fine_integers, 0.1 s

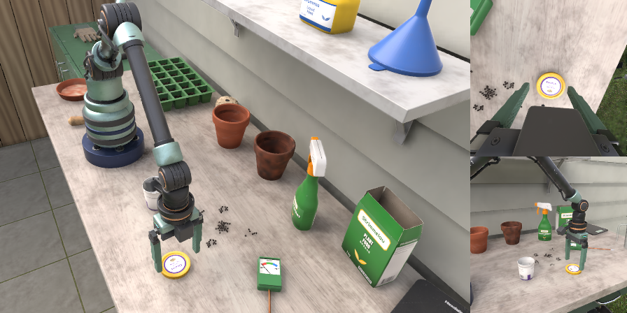R 239 -401 914, 0 1 -100, -81 -58 0, 80. Camera 316 -890 1586, 4 78 -62, 100 0 7
23910,-40065,91446,-27920,14328,84,8000

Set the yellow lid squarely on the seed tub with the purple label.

23808,-40048,91313,-27937,14303,73,8000
